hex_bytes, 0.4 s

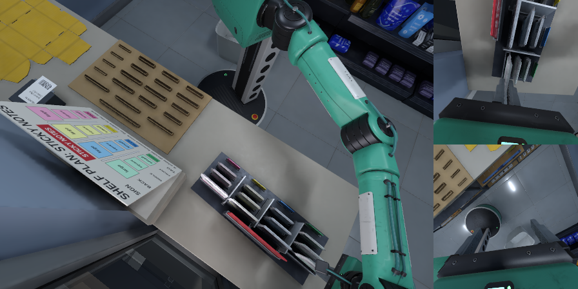R -343 455 998, 0 100 0, -51 0 86, 110. L 337 615 -151, 0 100 1, 64 -1 77, 7. Base. Camera 795, 7 94 32, 100 -8 0

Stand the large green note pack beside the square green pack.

8008008008008008000007F28018CD8097F2803FFF800800800
